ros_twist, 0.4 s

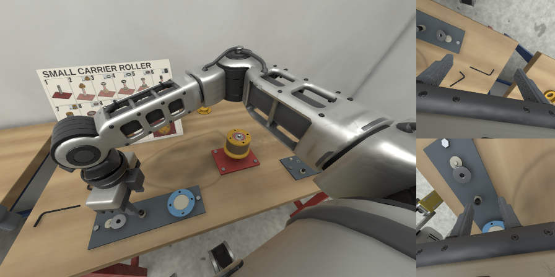R 323 62 65, 0 -1 -100, 92 -39 0, 45. L 305 265 183, 0 0 -100, 0 100 0, 110. Base. Camera 113 -37 419, 64 -32 -70, -45 -89 0

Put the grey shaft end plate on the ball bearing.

right_twist: {linear: {x: -0.014, y: 0.133, z: -0.035}, angular: {x: 0.00, y: 0.01, z: 0.47}}
right_gripper: {position: 0.048}
left_twist: {linear: {x: 0.000, y: 0.000, z: 0.000}, angular: {x: 0.00, y: 0.00, z: 0.00}}
left_gripper: {position: 0.110}
cmd_vel: {linear: {x: 0.000, y: 0.000}, angular: {z: 0.000}}
